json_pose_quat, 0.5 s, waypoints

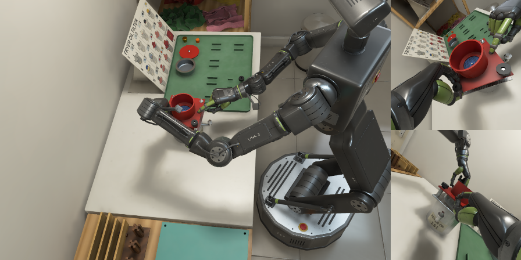R 444 211 875, 39 43 -82, 56 60 58, 0, tips 33 78 94, 29 110 121, 6 40 64, -10 38 58, -22 38 55. L 557 368 924, -1 0 -100, -56 83 0, 24, tips 18 -30 124, 25 -68 125, 6 -69 124, -10 -41 61, -22 -40 55. Base. Camera -160 921 2087, 41 -40 -82, -79 -61 -9
{"right": {"position": [0.444, 0.211, 0.875], "rotation": [0.106, 0.347, 0.887, 0.285], "gripper": 0.000, "thumb": [0.033, 0.078, 0.094], "index": [0.029, 0.110, 0.121], "middle": [0.006, 0.040, 0.064], "ring": [-0.010, 0.038, 0.058], "little": [-0.022, 0.038, 0.055]}, "left": {"position": [0.557, 0.368, 0.924], "rotation": [0.005, 0.291, -0.957, 0.001], "gripper": 0.024, "thumb": [0.018, -0.030, 0.124], "index": [0.025, -0.068, 0.125], "middle": [0.006, -0.069, 0.124], "ring": [-0.010, -0.041, 0.061], "little": [-0.022, -0.040, 0.055]}, "base": [0.000, 0.000, 0.000]}

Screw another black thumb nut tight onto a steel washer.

{"right": {"position": [0.443, 0.210, 0.871], "rotation": [0.105, 0.348, 0.889, 0.278], "thumb": [0.034, 0.078, 0.094], "index": [0.028, 0.101, 0.124], "ring": [-0.010, 0.038, 0.059], "little": [-0.022, 0.038, 0.054]}, "left": {"position": [0.557, 0.367, 0.924], "rotation": [0.004, 0.480, -0.877, -0.004], "gripper": 0.020, "thumb": [0.017, -0.032, 0.123], "index": [0.025, -0.067, 0.125], "middle": [0.006, -0.067, 0.124], "little": [-0.021, -0.040, 0.055]}, "base": [0.000, 0.000, -0.001]}
